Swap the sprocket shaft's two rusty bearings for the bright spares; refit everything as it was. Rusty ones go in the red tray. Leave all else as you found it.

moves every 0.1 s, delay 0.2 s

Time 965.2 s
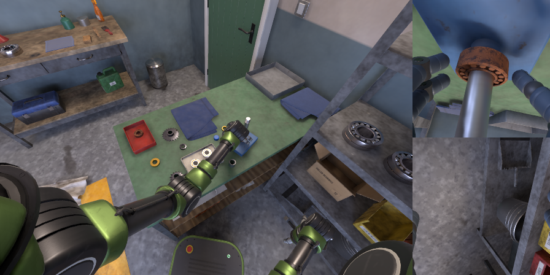C554 R607729278532591528569458558126t500425646i512574647m488574647e537653218 L550688388551582527440511580052t500535646i512466647m488466647e479640291

Lt500483495i500512497m500512497
Lt500474491i500521495m500520495
L500493498t500474491i500521494m500517495
L500484498t500473490i500525493m500515496
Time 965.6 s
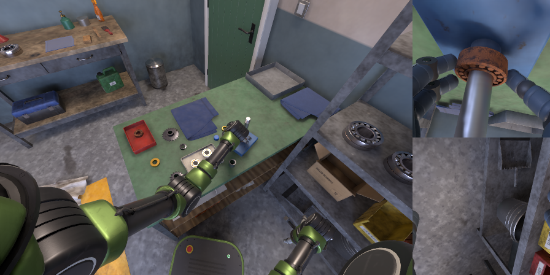C554 R607729278532591528569458558126t500425646i512574647m488574647e537653218 L550688388551582527440511580041t500530644i512468646m488475645e479640291

L500471498t500473491
L500460498
L500453498
L500450498
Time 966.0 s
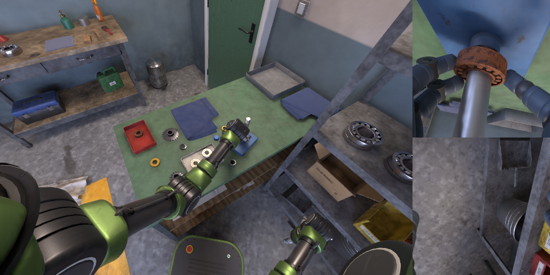C554 R607729278532591528569458558126t500425646i512574647m488574647e537653217 L550683388551582527440511580040t500530644i512469646m488475645e479640291

L500449498t500475492m500514496
L500450498
L500449498t500476492i500523494m500513496
L500449498
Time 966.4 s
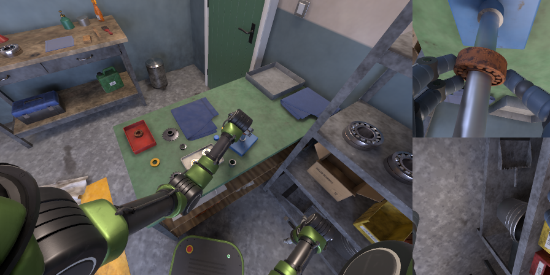C554 R607729278532591528569458558126t500425646i512574647m488574647e537653217 L550666388551582527440511580040t500530644i512468646m488475646e481638293

L500449498t500476493
L499449498
L488454498500497500500t500477493
L469464498500493500500
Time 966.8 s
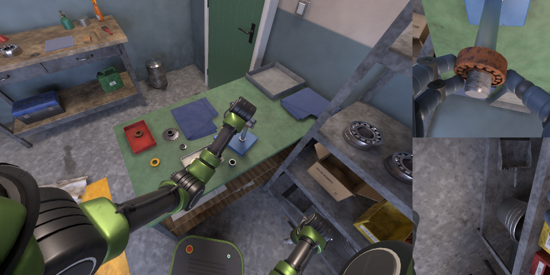C554 R607729278532591528569458558126t500425646i512574647m488574647e537653217 L550652388551582527440511580040t500530644i512468647m488475646e483635296

L450480499500489500500
L437496499500487500500t500479494i500522494m500512497
L432508499500486500500
L430515499500485500500t500480494m500511496
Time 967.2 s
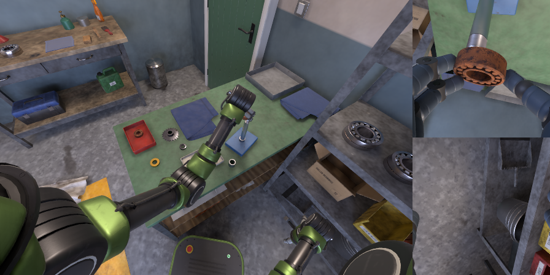C554 R607729278532591528569458558126t500425646i512574647m488574647e537653218 L538642388548582532433511573040t500529644i512468647m488475646e479637296

L430517499500485500500i500521494
L431518499500484500500t500481495m500510497
L431518499500484500500
L431518498500485500500
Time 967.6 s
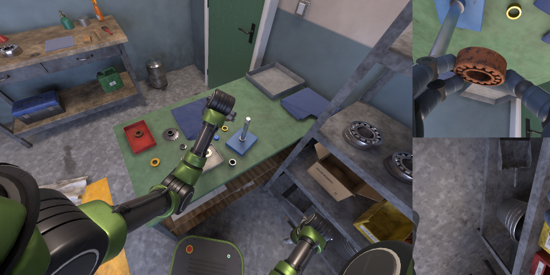C554 R607729278532591528569458558126t500425646i512574647m488574647e537653218 L518646388543582538423511563040t500529644i512468647m488475646e469644291

L431518498500485500500
L431518498500485501500
L431518499500485501500
L431518499500485501500
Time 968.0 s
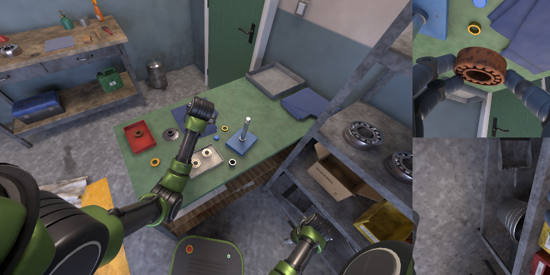C554 R608729278532591528569458558126t500425646i512574647m488574647e538653218 L493653389535582546412511547041t500529644i512468647m488475646e461648285

L431517499500485500500
L431517499500484500500
L431517499500484500500
L431517499500484500500
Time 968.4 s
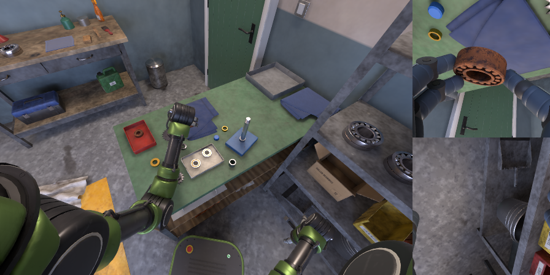C554 R608729278532591528569458558126t500425646i512574647m488574647e538653218 L473659389527582550406511533041t500529644i512468647m488475646e454651280

L432518499500485501500
L432518499500485501500
L432518499500485501500
L431518499500484500500
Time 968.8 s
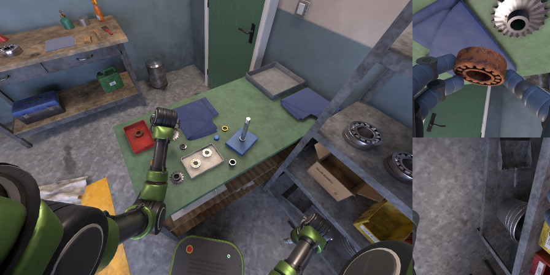C554 R608729278532591528569458558126t500425646i512574647m488574647e538653218 L450665389518582554402511516041t500529644i512468647m488475646e449652277

L432518499500484500500
L432519499500485500500
L435522499501486501500
L441528499500487501500
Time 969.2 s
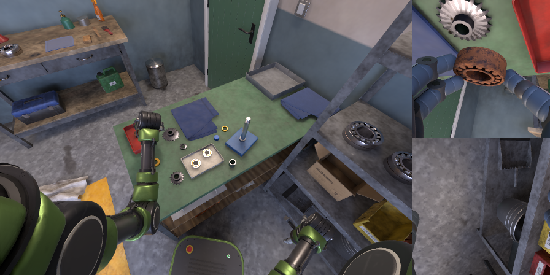C554 R608729278532591528569458558126t500425646i512574647m488574647e538653218 L427671389509582557401511499041t500529644i512468647m488475646e445652277

L454531498500489501500
L472530498
L488523499
L497513499
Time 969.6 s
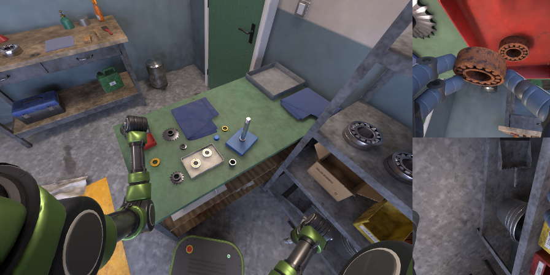C554 R608729278532591528569458558126t500425646i512574647m488574647e538653218 L408682389500582557402511484041t500529644i512468647m488475646e442652277

L500505499
hold
hold
hold
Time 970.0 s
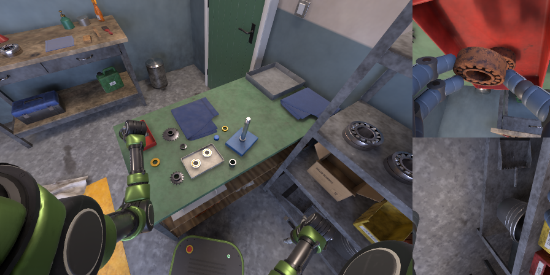C554 R608729278532591528569458558126t500425646i512574647m488574647e538653218 L407686389499582557402510483041t500529644i512468647m488475646e441652277

hold
Lm500511496
L501498499
L502498499
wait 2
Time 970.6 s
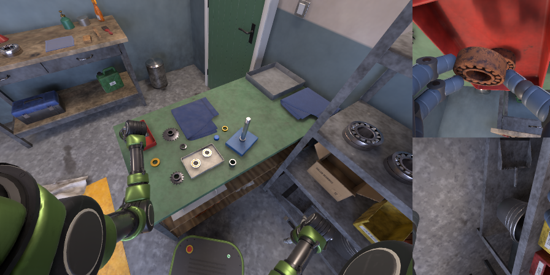C554 R608729278532591528569458558126t500425646i512574647m488574647e538653218 L407686389499582557402510483041t500529644i512468647m488475646e441652277

hold
L500508498
L500518498
L500528498t500480495i500522494m500512497
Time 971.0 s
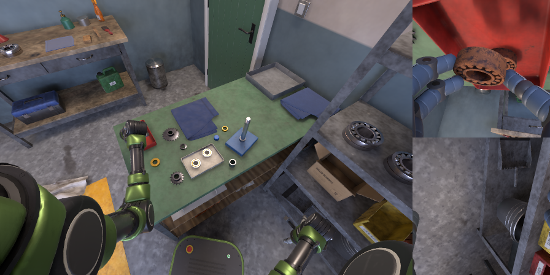C554 R608729278532591528569458558126t500425646i512574647m488574647e538653218 L407687389499582557402510483041t500529644i512468647m488475646e442652277

L500530499
L500525499
L500517499
L500509499
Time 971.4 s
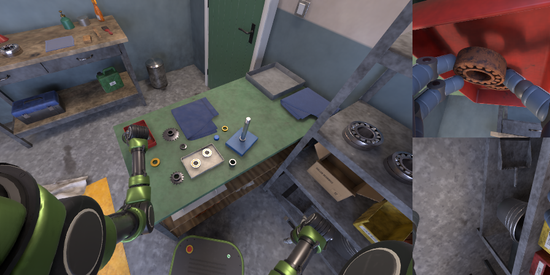C554 R608729278532591528569458558126t500425646i512574647m488574647e538653218 L407695389499582557402510484040t500529645i512468647m488475646e442653276

Lt500482495i500521494m500510496
Li500520495m500510497
Lt500483496
hold
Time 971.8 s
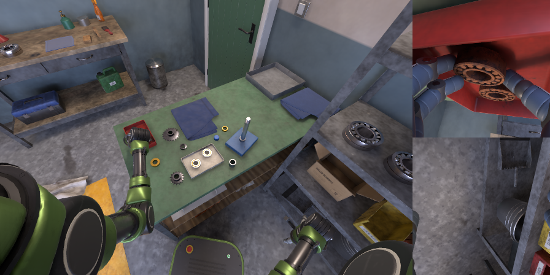C554 R608729278532591528569458558126t500425646i512574647m488574647e538653218 L407698389499582557402510484041t500529645i512468647m488475646e442653276

hold
Lt500491498i500510498m500505499
L500499499t500499500i500500501m500499500
Lt500501500i500499500m500498500
L500497499t500503500i500498500m500497500
L500489499t500504499i500497499m500496500
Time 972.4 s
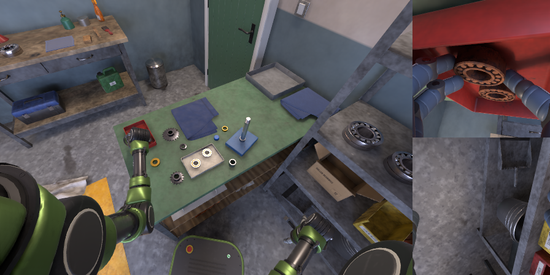C554 R608729278532591528569458558126t500425646i512574647m488574647e538653218 L407698389499582557402510484043t500531645i512466647m488474646e442653276

L501478499t500508500i500493500m500488501
L503463499t500508501i500493500m500488501
L509452498t500506501i500496500
L523452494500501500500t500503500m500495500
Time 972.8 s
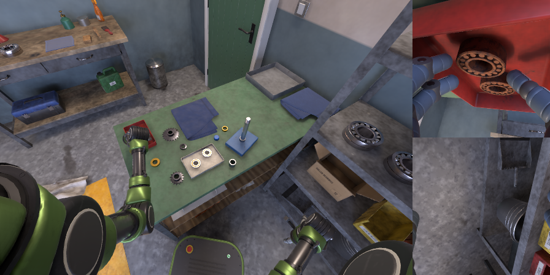C554 R608729278532591528569458558126t500425646i512574647m488574647e538653218 L408690389499582557402510483061t500539646i512459647m488463646e442653276

L538460490500502500500
L552474487500503500500
L560486486500503500500
L564494485500503499500
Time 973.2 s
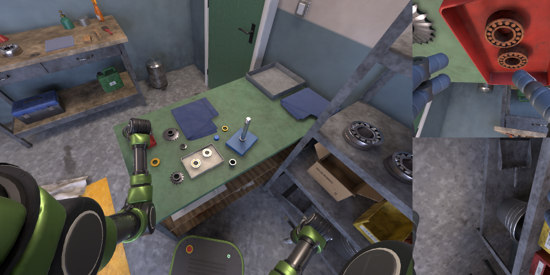C554 R608729278532591528569458558126t500425646i512574647m488574647e538653218 L420678386500582557402510485064t500541645i512459647m488460646e444653275

L565499484500504499500
L565499484500504499500
L565500484500504500500
L565499484500504500500
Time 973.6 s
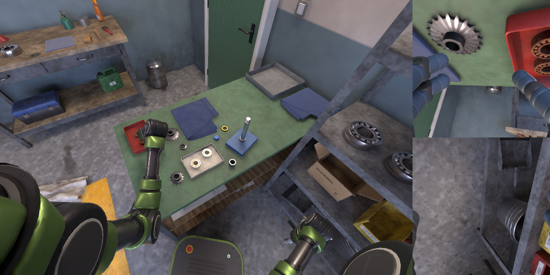C554 R608729278532591528569458558126t500425646i512574647m488574647e538653218 L441678382502582557401510489064t500541645i512459647m488460646e448654270

L565500484500504500500
L565500484500504499500
L565500484500504499500
L564499484500504499500
